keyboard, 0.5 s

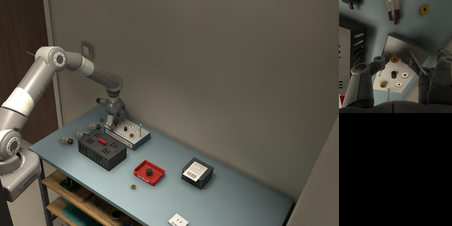R -197 1195 1529, 3 100 7, 31 -7 95, 29, tips 0 -27 176, 30 112 168, 0 25 178, -30 111 168. Base. Camera 1272, 5 58 81, 100 -9 0

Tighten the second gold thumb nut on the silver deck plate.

> f1 w1 q2 x5 thumb 0 4 0 index 0 12 -10 middle 0 -3 0 ring 0 12 -10
